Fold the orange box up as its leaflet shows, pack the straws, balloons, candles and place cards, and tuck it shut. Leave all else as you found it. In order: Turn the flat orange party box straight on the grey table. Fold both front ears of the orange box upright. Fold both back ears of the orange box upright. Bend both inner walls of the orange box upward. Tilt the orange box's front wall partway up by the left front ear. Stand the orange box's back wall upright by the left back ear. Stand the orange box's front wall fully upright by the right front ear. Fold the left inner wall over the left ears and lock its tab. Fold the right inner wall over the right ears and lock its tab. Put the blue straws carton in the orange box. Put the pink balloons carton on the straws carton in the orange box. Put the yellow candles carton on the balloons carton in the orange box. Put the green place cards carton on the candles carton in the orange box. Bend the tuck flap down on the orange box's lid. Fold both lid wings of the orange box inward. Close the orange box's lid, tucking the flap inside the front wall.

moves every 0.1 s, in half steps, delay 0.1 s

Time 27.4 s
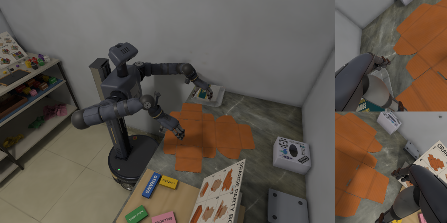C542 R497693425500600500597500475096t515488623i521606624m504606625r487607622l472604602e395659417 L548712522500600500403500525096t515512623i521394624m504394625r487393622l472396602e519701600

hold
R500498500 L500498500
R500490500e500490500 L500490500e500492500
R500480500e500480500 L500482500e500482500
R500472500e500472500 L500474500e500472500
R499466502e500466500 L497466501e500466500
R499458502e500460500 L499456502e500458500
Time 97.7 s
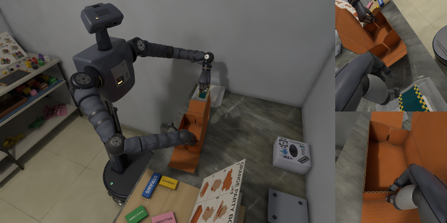C542 R515731436475596512568509573000t511540624i518549625m506545563r490543555l478542550e439670388 L551711542502600505531495595013t515473625i515433626m506457574r490460566l478461559e496668602

hold
Lt500503500i500496500m500500502
Lt499513502i500485502m499498517r500502508l500500502
Lt500527501i501473501m498479540r499493535l502503519
Lt500533498i504468498m498455546r496462553l498483544
Lt501527497m499446533r498437544l493447543
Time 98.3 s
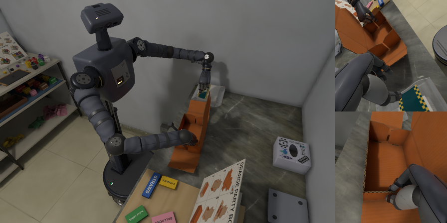C542 R515731436475596512568509573000t511540624i518549625m507545563r490543555l478542550e439670388 L551711542502600505531495595047t515492626i515412628m505448605r489460590l480464572e496668602

Lt500515497i505488497m500459512r499449521l490437523
Lm500477501r500467502l495458502
Lm500490498r500486498l500483494
Ll501492496
Ri506469482 L504514499504500499500t500488501i500506500m500506499r500506499l501505502
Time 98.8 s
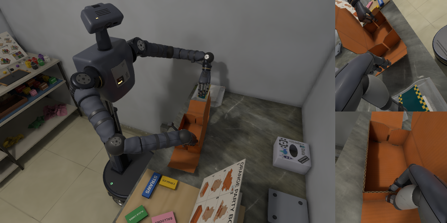C542 R515731436475596512568509573000t511540624i518549625m507545563r490543555l478542550e439670388 L551711542502600505531495595096t515512623i521397625m504395625r488395622l472402605e496668602

L506542502511498498500t500484501i500511500m500512500r500512500l500505502
L504562499514498496500t500490501i500512500m500513500r500512500l500508504
L502566494t500494500i500504499m500506500r500505500l500502501
L498550480500500500500t500498500i500502500m500505500r500505500l500502501
L489518456489500502500t500493500i500502500m500500501r500503500
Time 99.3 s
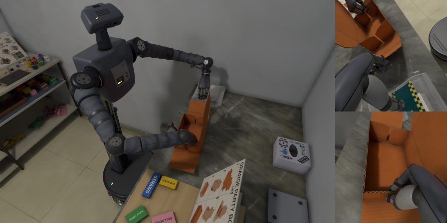C542 R515731436475596512568509573000t511540624i517549625m507545563r490543555l478542550e439670388 L551723542503599512530487595075t515498624i521409625m504407625r488406622l472407608e495672600

Rt511536481 L485490438479500506500t500499500i500502500m500502500
L481478430474500508500
L483474433473500510500
L485470434473500510500
L485474434473500510500t500501500
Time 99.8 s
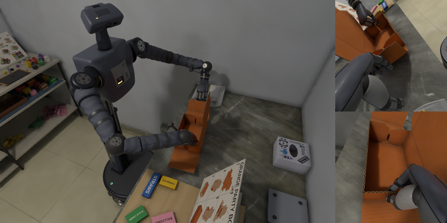C542 R515731436475596512568509573000t511540624i517549625m507545563r490543555l478542550e439670388 L545719525497600491530509595070t515496624i521411625m504410625r488409622l472408608e495678596

L485482434469500511500
L486492434466500512500
L488502435465500511500
L486510434465500511500m499500500
R499518497502500507500 L487516432467500510500
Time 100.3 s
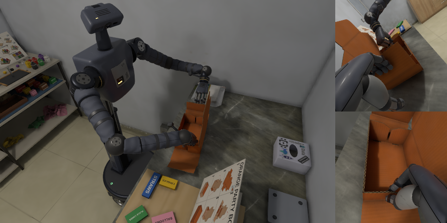C542 R515731435475596512568509573000t511540624i517549625m506545563r490543555l478542550e439670388 L540715507488592462528540587070t515496624i521411625m504410625r488409622l472408608e492687588

L488522430474500508500i500498500
L486528428485500506500
L486532428499500502500m501500500
L487532432514500496500
L489528446522500493500m501497501
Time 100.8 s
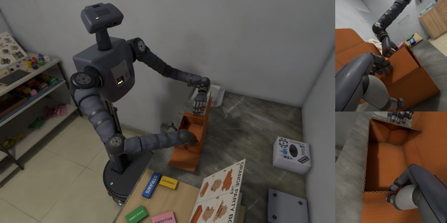C542 R515731436475596512568508573000t512540624i517549625m507545563r490543555l478542550e439670388 L536721488484585449526553581070t515496624i521410625m504412625r488409622l472408608e491695576

L496516469515500494500m500498501
hold
hold
L503510497511498493500t500497500i500504500m500502500r500503500l500502501
L502514494520498486500t500495500i500506500m500505500r500505500l500504501
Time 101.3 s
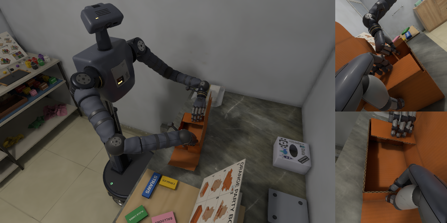C542 R515731436475596512568508573000t512540624i517549625m506545563r490543555l478542550e439670388 L534724483487589457527545585072t515496624i521409625m504408625r488409622l472408608e493694575

L500516494521498482500t500495500i500501500m499500500r500505500l500505501
L500516494521498482500t500495500m500498500r500505500l500505500
L500516494523498482500t500493500i500505500m500502500r500504500
L500518494521498482500i500507500m500503500l500502500
L501518496515498482500t500495500i500508500m500504500r500503500l500502500
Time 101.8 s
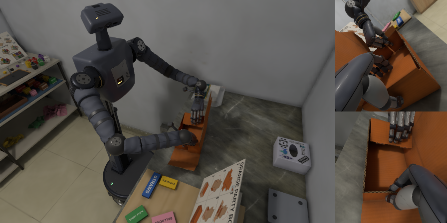C542 R515731436475596512568508573000t512540624i517549625m506545563r490543555l478542550e439670388 L534727483503597476531522592063t515490624i521414625m504411625r488417622l472415609e495692576

L500516500506498481500t500493500m500503500r500503500l500503500
L501514503502500482500t500493500m500503500r500503500l500503500
L501514503502500482500t501493500i500504500m500503500r500503500l500502500
L503516503502498482500i500505500m500503500r500503500l500502500
L503516503500498481500t501495500i500505500m500503500r500503500l500503500
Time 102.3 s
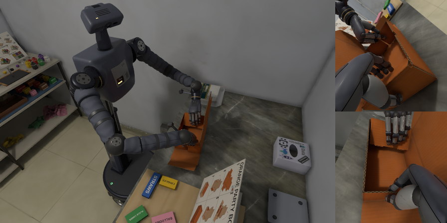C542 R515731436475596512568508573000t512540624i517549625m507545563r490543555l478542550e439670388 L534730484521596481533511594053t515485624i521419625m504416625r488421622l472419609e492693580

L503514503498500482500t501495499i500505500m500503499r500503500l500503500
L503512503496500486500t500495499i500505500m500503499r500503500l500503500
L504512506496500488500t500495500i500505500m500503500r500503500l500503500
L504510506495502490500t500494500i500505500m500503500
L504510506493502489500t501494499i500506499m500503500r500503500l500503500
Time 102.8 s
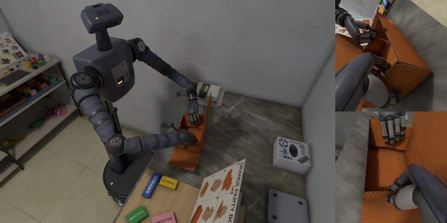C542 R515731436475596512568508573000t512540624i517549625m507545563r490543555l478542550e439670388 L534733485535591479534509594042t515480624i521424625m504420625r488425622l472424609e488693584

L504510506494500487500t501493499i500507499m500504500r500503500l500503500
L504510506496500488500t501493499i499508499m500504500r500503500
L504508506495502490500t500493499i499508499m500504500r500502500l501502500
L504508506493502489500t500492499i499508499m500504500r500503500l501503500
L506510506494500487500t501492498i500510498m500504499
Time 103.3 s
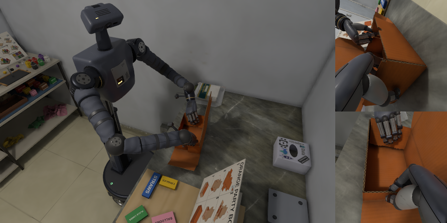C542 R515731436475596512568508573000t512540624i517549625m506545563r490543555l478542550e439670388 L535734487544586473536511593031t515473623i521428625m504426625r488429622l472427609e483693588

L506512506496500488500t501491498i500512498m500504499r500503500l500503500
L506512506495500490500t501492498i500513497l500503500
L504510506498500493500t502492498i500514497m500502500r500502500
Lt502491498i499515497m500503500r500502500
L506508502t502490498i499517497m500504500l500501500
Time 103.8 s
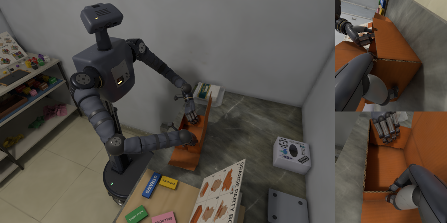C542 R515731436475596512568508573000t512540624i517550625m507545563r490543555l478542550e439670388 L535735488552580469537511592023t515468622i521429625m504430624r488433622l473431609e481694591

Lt502489497i499517496m500504499r500502500l500501500
Lt503487497i500518496m500505499l500502500
Lt504485496i500519495m500505499r500502500l500503500
Lt504485495m500505498r500502500
Lt504483494i499520494m500506498r500503500l500503500
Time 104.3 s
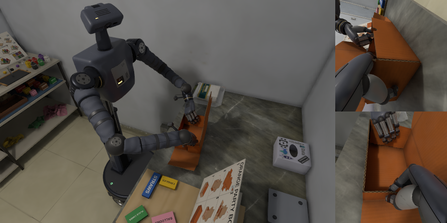C542 R515731436475596512568508573000t512540624i517550625m506545563r490543555l478542550e439670388 L535735488552580469537511592018t514466623i522432626m504434624r488436622l473434609e481694591

Lt504482493
Lt504481493i499521493m500506498r500504499
Lt505480493m500506498r500504498
Lt505479492i498521492m500506498r500504498l500501500
Lt506477491i498522492m500507498
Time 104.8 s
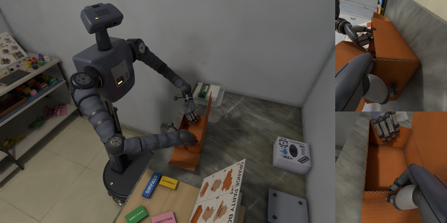C542 R515731436475596512568508573000t512540624i517550625m506545563r490543555l478542550e439670388 L535735488552580470537511592015t514465622i522434625m504436624r488438621l472437609e481694591

hold
Rt512536481i506470483 Lt506475490i499523492
hold
Lt507473489i498523491m501507497
hold
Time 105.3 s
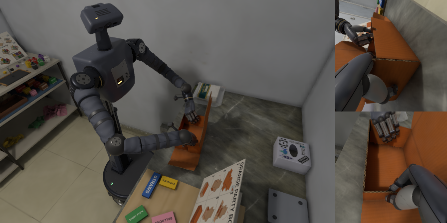C542 R515731436475596512568508573000t512540624i517550625m507545563r490543555l478542550e439670388 L535735488552580470537510592014t514465622i521435626m504437624r487438621l472437609e481694591

Lt507472487i499524490m501508497
hold
hold
hold
hold
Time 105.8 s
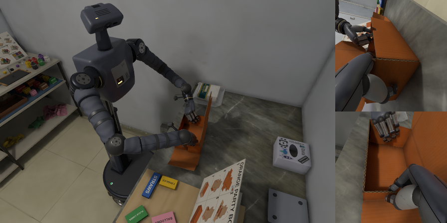C542 R515731436475596512568508573000t512540624i517550625m507545563r490543555l478542550e439670388 L535735489552580470537510592012t514464622i519436625m505437624r487438621l472437609e481694591

hold
L505510497
L506514496
L506518496
L506522496499502502500
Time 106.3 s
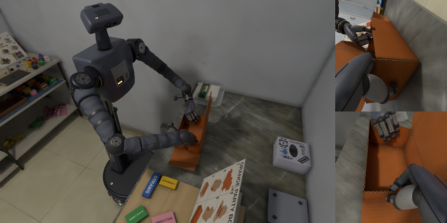C542 R515731436475596512568508573000t512540624i517550625m507545563r490543555l478542550e439670388 L535736489552580470537510592011t513464622i519437625m505438624r488439621l472437609e481694591

L506524494504502501500
L506526494509502499500t506470485i502519493m500505498
L505526491509502499500
L506528489509502499500
L504530489
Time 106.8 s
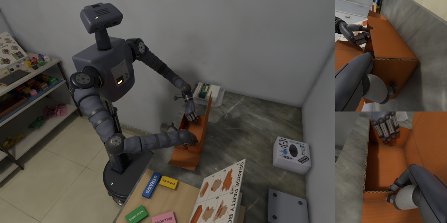C542 R515731436475596512568509573000t512540624i517550625m507545563r490543556l478542550e439670388 L536736489554581475537504593006t513462621i522440624m505440623r488441620l472437609e481694589

L504532489499502502500
L504534489
R499520496 L504536489497504503500t506473487i498514494r500501500
L504540489497504503500
L506540489497504503500r500501500
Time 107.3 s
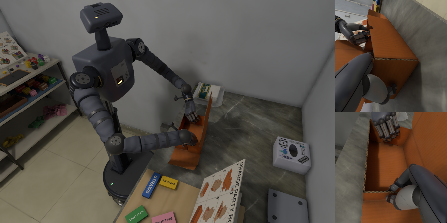C542 R515731436475596512568509573000t512540624i517550625m507545563r490543556l478542550e439670388 L536736489553581474536506593005t513462621i521443624m505441622r488441620l472437609e481694589

L506540489r500501500
hold
L506540489498506499500r500502500
hold
hold
Lt506475489i500511496m500501500
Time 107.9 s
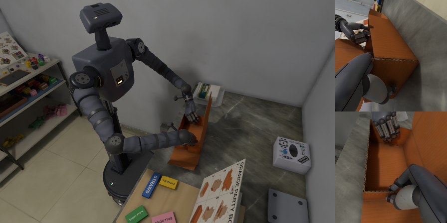C542 R515731435475596512568508573000t512540624i517550625m507545563r490543556l478542550e439670388 L536736489552581474535507593004t512462621i521443623m505442622r488442620l472437609e481694589

L506542489496506501500t505480492i500508497m500499501
Lt505483494i500506498m500498501r500501500
Lt505485495i499504498m500497501
L505544491t505487496i499503499r500499500
L505542491t504488496i500502499
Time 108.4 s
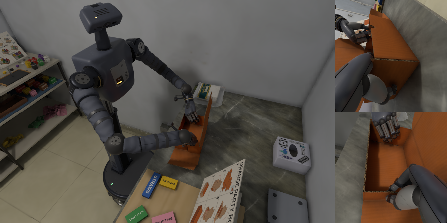C542 R515731435475596512568508573000t512540624i517550625m507545563r490543556l478542550e439670388 L536737488552581473535508593007t512464622i521444623m505440623r488443620l472437609e481694589

Lt504488496m500499500r500499501
Lt504489497i500501500m500499500
Li499500500
Lr500499500
L506538494497504497500
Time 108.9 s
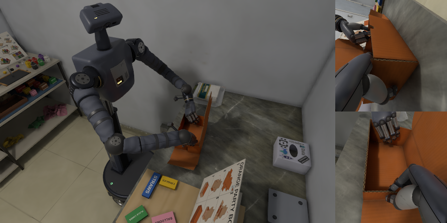C542 R514731435475596512568509573000t512540624i517550625m506545563r490543556l478542550e439670388 L536737488551582473536509593010t512466623i520444623m504438623r488442621l472437609e482694589

Lt504489497i501500500
Lt502494499i501500500
Lt500501500i500499500r500501500
Lt500501500i499498500m500498500r500499500l500498500
Lt500502500i499497500r500498500l500497500
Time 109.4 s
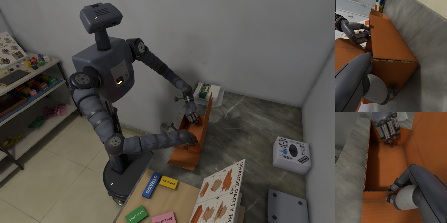C542 R514731435475596512568508573000t512540624i517550625m507545563r490543556l478542550e439670388 L536737487550582472536510593012t512468623i520444623m504438623r488441621l472437609e482694588

Lm500499500
hold
Lt501499499
Lt501498499
L506538500
L506542500497502495500
L506542500496502494500t501497500
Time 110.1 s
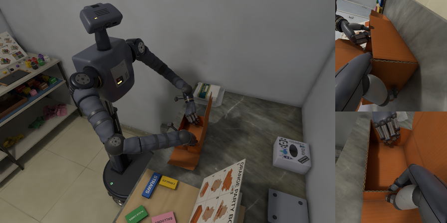C542 R514731435475596512568508573000t512540624i517550625m506545563r490543556l478542550e439670388 L536737487549582471537510592016t512471623i520441623m504437623r487439621l472434609e482694588

hold
hold
L506542502t501496499
hold
hold
L506540502t502496499
L504536501t502495499
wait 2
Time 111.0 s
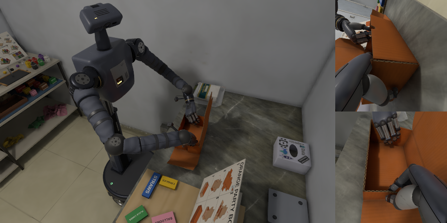C542 R515731435475596513568508573000t512540624i517550625m506545563r490543556l478542550e439670388 L536737487549582471536511592016t512470623i520441623m504437623r487439621l472434609e482694588

L504538501t502500500i500494501m500496501r500494500l500494500
L503540499t503505500i501490501m500492501r500490500l500490500
L503540497t504507501i501489502r500489500
L503542497t504507501i501492501m500495501
L503542497t501505501
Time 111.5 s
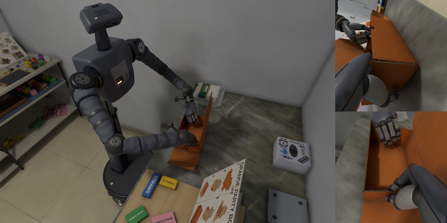C542 R515731435475596512568508573000t512540624i517550625m507545563r490543556l478542550e439670388 L536738486549582470537512592032t516477624i521430625m504429625r487428621l472425609e482695588

L503542497i500498501
hold
L504540499t499500500m500499500
hold
hold
L504538501494502494500t500504500i500496499m500496500r500496500l500496500
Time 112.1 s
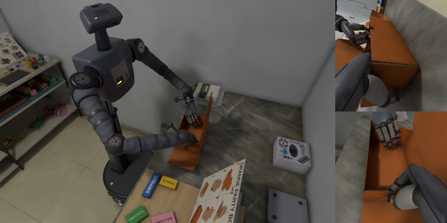C542 R515731435475596512568508573000t512540624i517550625m507545563r490543556l478542550e439670388 L536738485549582470537511592036t515479624i521428626m504427625r487427621l472425609e482695587

L504538499491502497500t500512500i500487499m500488500r500488500l500488500
L504538499489502496500t500516500i500484500m500485500r500485500l500485499
L503538499487502496500t500512500
L503538499487502496500
L502538501487502496500
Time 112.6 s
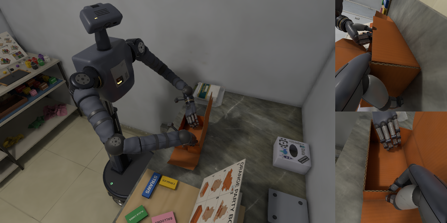C542 R515731435475596513568508573000t512540624i517550625m507545563r490543556l478542550e439670388 L535738484547581465536519591067t515494624i521412626m504412625r487412621l472409608e482695588

L504538501487502496500
L504538499487502496500
L503538499487504496500
L500540500485502499500
L500540500
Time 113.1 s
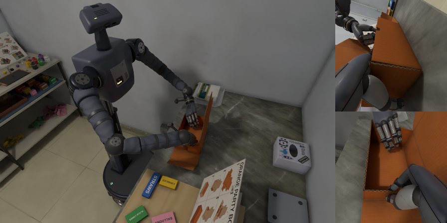C542 R515731435475596512568508573000t512540624i517550625m507545563r490543556l478542550e439670388 L536737484547578459536525590068t515495624i521411626m504412625r487411621l472409608e481695588

hold
L500542500490500503500
hold
hold
L499542504495500503500t500494500i500503500m500504500r500505500l500506501
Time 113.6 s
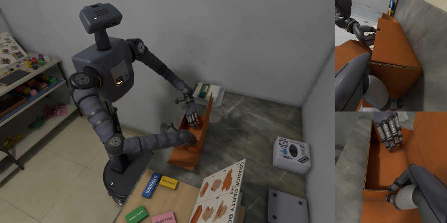C542 R514731435475596512568508573000t512540624i517550625m507545563r490543556l478542550e439670388 L536737484548577458537525589068t515495624i521411626m504412625r487411621l472409608e481695589

L498542506497500501500t500486500i500511500m500512500r500512500l500515501
L498542506499498502500i500511500m500512500r500512500
L499542508499498502500t500489500i500511500m500512500r500511500l500509500
L499542508500500500500t500498500i500505500m500505500r500505500
L499540508501502496500t500503500i500505500m500504500r500504500
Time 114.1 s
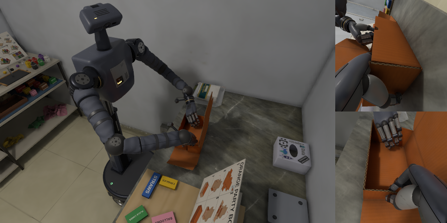C542 R514731436475596512568508573000t512540624i517550625m506545563r490543556l478542550e439670388 L536737485549580464536519591041t515481624i521424626m504426625r487425621l472424609e482694589

L499540510501502496500t501495499i500504499
L501540511502504494500t501484497i500508498m500504499r500501500
L501538511503506492500t500498500i500501500m499500500
L501538511503506491500t500498500i500502500m500501500r500506500l500506500
L501536509501506492500t500504501i500497501m500498500r500500501l500501500
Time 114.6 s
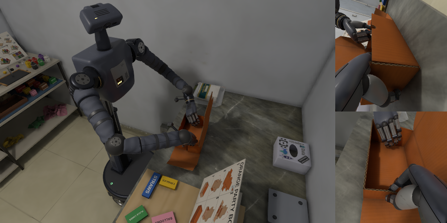C542 R515731436475596512568508573000t512540624i517550625m506545563r490543556l478542550e439670388 L536738487549582471535512593031t515476624i521430625m504429625r487428621l472425609e483694588

L502536507m500499500r500499500
Lt500502500
hold
Li500507500m500507500r500507500
Li501509499m500509498r499510498
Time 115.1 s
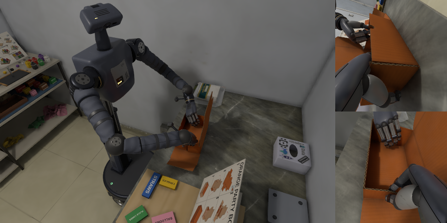C542 R515731436475596512568508573000t512540624i517550625m506545563r490543556l478542550e439670388 L537738487549582472535511593034t515479624i521430625m504429625r487429622l472426609e483694588

Li501512497m500511496r499511497
Li500511496m500511495r500511496
Lt500500501i500511496m500510495r501510496
Li499511495m501510494r502510495
Li499510495m501510494r502510495
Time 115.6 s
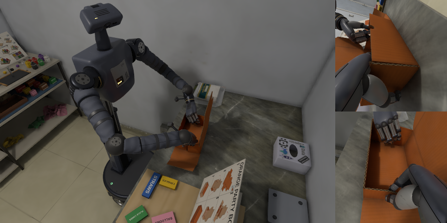C542 R515731436475596512568508573000t512540624i517550625m507545563r490543556l478542550e439670388 L536738487549582472535511593016t515479625i521448620m504447618r488447616l472426609e483694589

Li499510494m501509494r501509494
Li499510494m500508495r501509494
L503536505496504492500i499510494m500508494r501509494
L502536507i498509493m499508493r501509493
Li497509494m499508493r501508493
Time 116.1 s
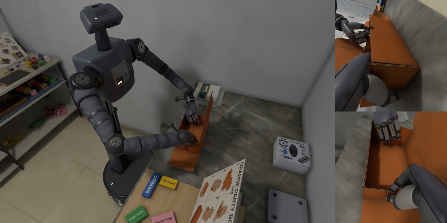C542 R515731435475596513568508573000t513540624i517550625m506545563r490543556l478542550e439670388 L536738486549582471537511592008t515479625i521457615m505455612r490455611l472426609e483694588

Li498509493m500508492r501508493
Li498509493r501508493
Li499509493m501508493r502508493
L504536512
L505540510
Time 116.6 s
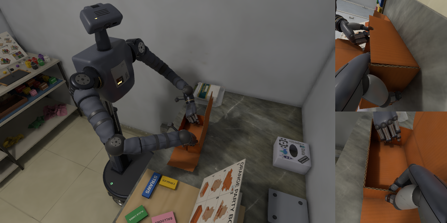C542 R515731435475596513568508573000t513540624i517550625m507545563r490543556l478542550e439670388 L536738486548582470537511592007t515481625i520459614m505458610r489458609l472426609e483694588

L505544510
L505546510
L505546510i500503498m500502500r501504497
Rt510536481 Li499504497m500503500r501507496
Li499506496m500504500
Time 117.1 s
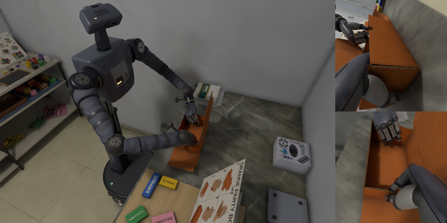C542 R515731435475596513568508573000t513540624i517550625m507545563r490543556l478542550e439670388 L536739485549582471537510592008t515482625i520460613m505459611r489459608l472426609e483694587

Li499508494m500506498r501507495
Lt500497500i499506495m500505498r501506495
L508546509t500499500i500502499m500501499r500502498
L509546503t501500500i500498501m500498500r500499500l500499500
L509548503t500501499i500497501m500497500r500497501l500498500
R503518499 L510548501t500503500i501496501m500496501r500496501l500496500
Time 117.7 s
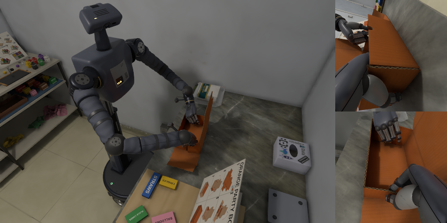C542 R514731435475596513568508573000t512540624i517551625m507545563r490543556l478542550e439670389 L536739485549582472536510593009t515484625i520460613m505459611r490459608l472426609e483695586

L513550500t500504500i501496501m500496501r499496501l500495500
L511550499t500507500i502480508m499484508r499484507l500489500
Lt501511498i501470510m499470511r498470511l501487499
Li500470508m499473510r499474510l501492499
Li499479504m500480506
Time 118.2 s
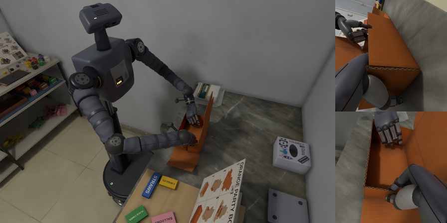C542 R514731435474596513568509573000t512540624i517551625m506545563r490543556l478542550e439670388 L537739485549583473535510593043t515493624i522434623m504435621r488435618l472411609e484695586

Lt500501500i499489502m500487503r500487502l500502500
Li500494501r500490501l500503500
R503518497501500504500 L506546502t500498500i500497500r500492501
R503518497499500502500 L504542501t500497501m500498500
R503518499498500499500 L504538501t500497501
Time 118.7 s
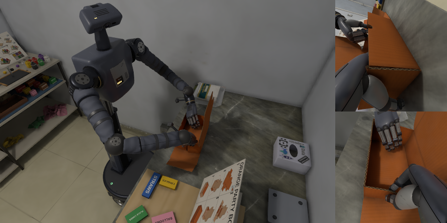C542 R514731435475596513568508573000t512540624i517551625m506545563r490543556l478542550e439670388 L537739485549583473536510593062t515495623i521418625m504418625r488417622l473414609e484695586

R501518498498500499500 L501536503t500497501
R501516498498498499500 L501532503t500497500
R501516498498498499500 L501530503
Rt509535481i507468482 L501528503t500498500
hold
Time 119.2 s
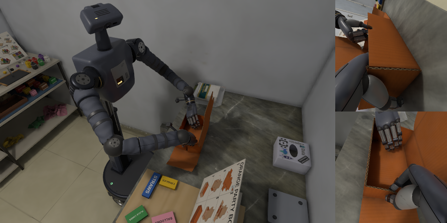C542 R515731435478597511568507573000t512540624i517551625m506545563r490543556l478542550e437670387 L537739485549583472536510593059t515491624i521417625m504417625r488417622l473414609e484695586

hold
L499528502
hold
R499514497499500502500 L499532502
L499536502t499500500
L499540502
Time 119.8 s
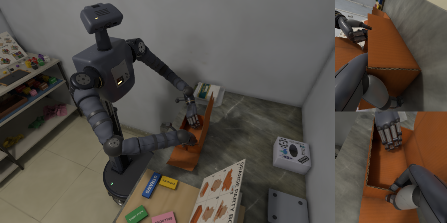C542 R515731435479597511569506572000t512541624i517551625m507545563r490543556l478542550e437670387 L537739485549582472536510593058t515491624i521417625m504417625r488417622l473414609e484695586

R501514498499498502500 L499544502
hold
hold
Rt505521492i504481492 L504512508498504499500i500508500m500507500r500508500l500509500
Rt500502499i500498499 L506488515503506505500t501500500i500512500m500512500r500512500l500513500
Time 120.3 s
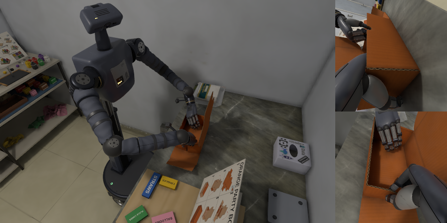C542 R515731435480597511568506573000t512541624i517551625m507545563r490543556l478542550e437671387 L537740485548583473536510593058t514491624i521417625m504417625r488417622l473414609e484694586

Rt500499500i500501500 L512482515504508512500i500512500m500512500r500512500l500513500
Rt500498500i500503500 L510486514509506522500t501498500i500504500m500504500r500505500l500504500
Rt500497500i499504500 L508494509514504528500t500492500m500499500r500503500l500503500
Rt501494500i499507500m500500502r500499502l500499501 L506500502516500529500t500496500i500503500m500503500r500504500l500503500
Rt502488500i498514500m500499505r500497504l500498504 L505504497518498529500t500490500i500505500m500505500
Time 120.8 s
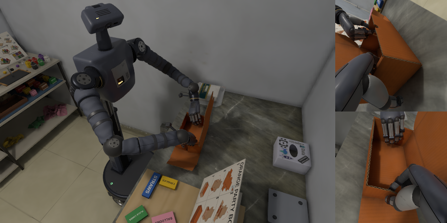C542 R515731435480597511568506573000t512536625i516554625m507545563r490543555l478542550e436671387 L538737489530593480539507592043t515486624i521428625m504427625r488430622l472428609e493690583

R499508497t503491500i499511500m500497506r500499507l501498508 L505506497519498530500t500487500l500502500
R496484499m500499506r500499507 L503508497519498530500t500494500m500501500
R493458502t501499500m500501504r500500511l501499507e499474485 L503510497518498527500t500491498i500506499m500503499
R492434499500496500500m500501504r500499505l501500504 L501518498513498517500t500499500i500501500m500501500
R490428492497490495500 L500524500506498508500t500495499i500502499
